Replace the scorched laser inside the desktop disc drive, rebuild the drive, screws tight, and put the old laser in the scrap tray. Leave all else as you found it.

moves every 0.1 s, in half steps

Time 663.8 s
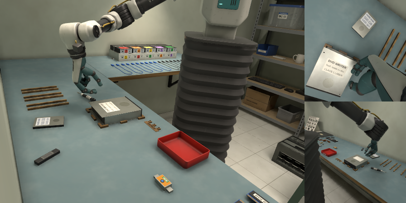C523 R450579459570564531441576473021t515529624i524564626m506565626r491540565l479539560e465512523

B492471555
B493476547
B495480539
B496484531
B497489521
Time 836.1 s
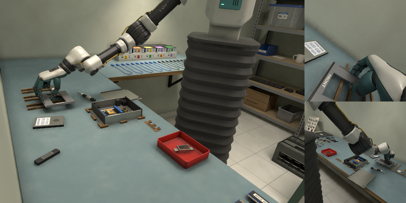C523 R397594464478597486420474446023t515525625i524561625m506564626r490541557l478542552e487529532

R503460500
R503484500
R503494500
hold
R503494500
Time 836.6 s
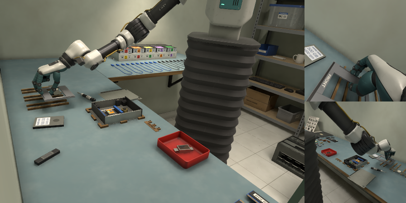C523 R397589464479597486420474446023t515525625i524561625m506564626r490542556l478541551e485527535

R503480500
R506466499500498500500
R522468495507486501500
R540482491514472498500
R554492486518462496500
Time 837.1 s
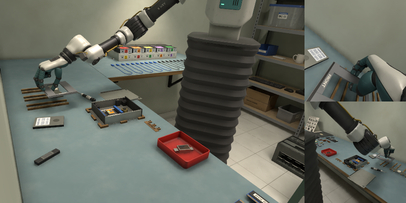C523 R401584463480597488425477437023t515525625i524561625m506564626r490542556l478541551e483524540

R559494483518458496500
R565496482515456497500
R568496482514454496500
R576496481514452496500
R579496481511450496500
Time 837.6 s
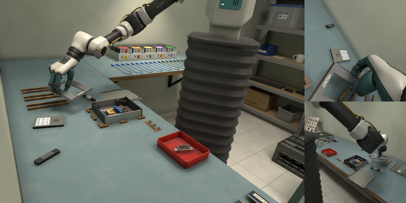C523 R418584458486599496456490411023t515525625i524561625m506564626r490542556l478541551e481519546

R582496480509450495500
R586496478505448494500
R590496479502448494500
R596496481501448493500
R599496481496448492500
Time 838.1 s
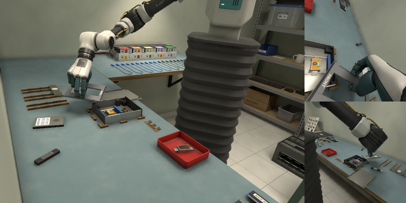C523 R441584453492600495502495400023t515525625i524561625m506564626r490542556l478541551e479517548

R600496482492448491500
R604496485487450490500
R607498487484450488500
R608500489481454485500
R601504491480460484500
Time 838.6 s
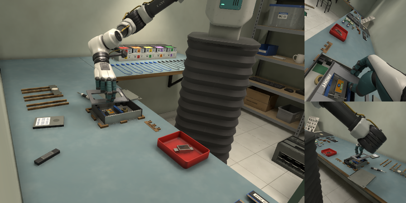C523 R469584449506598482544481412023t515525625i524561625m506564626r490542556l478541551e481518549

R563518494486476489500
R525532497
R506524499
R501508498
hold
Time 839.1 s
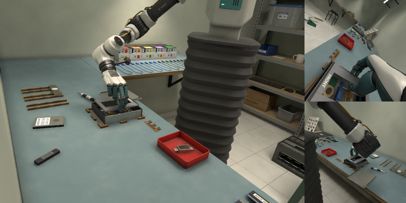C523 R477590448513596477552473419023t515525625i524561625m506564626r490542556l478541551e485524547

hold
R501502498
R501508498
R501512498
R500512500500498500500
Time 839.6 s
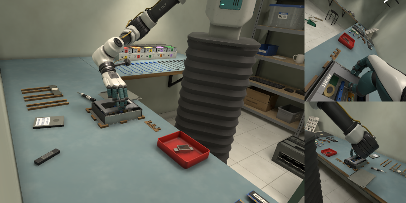C523 R477592448513596477552473419023t515525625i524561625m506564626r490542556l478541551e486526546

R500510500
R501506498
Ri499495499m500493497r500501499
hold
hold
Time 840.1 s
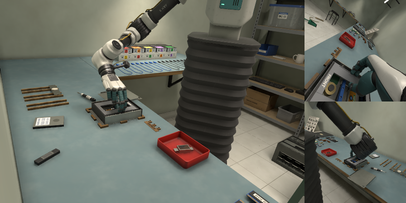C523 R477594448513596477553473419023t515525625i524561626m506564626r490543556l478541551e487527545

R503500500
R504502501
R504502501
R504502501
hold
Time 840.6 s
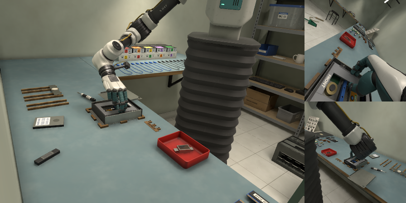C523 R477595448513596477553473419023t515525625i524561626m506564626r490543556l478541551e488527545

hold
hold
R501498498
R501500498
R501502498
hold
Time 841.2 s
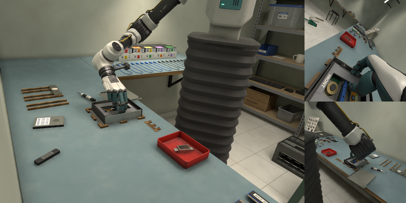C523 R477595448514596477553473419023t515525625i524561626m506564626r490543556l478541551e488528545

R502500501
hold
hold
hold
R501498498
R501500498
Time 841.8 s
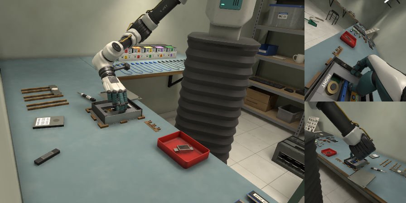C523 R477596448514596477553473419023t515525625i524561626m506564626r490543556l478541551e488528545

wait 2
Rt501509498i500497499m500494497
Rt500503499i500499499m500498499
Rt500499500i500501500m500501500
R503498500t500497500i500503500m500503500
Rt500496500i500504500m500505500
Rt500496500i500504500m500504500
Rt501500500
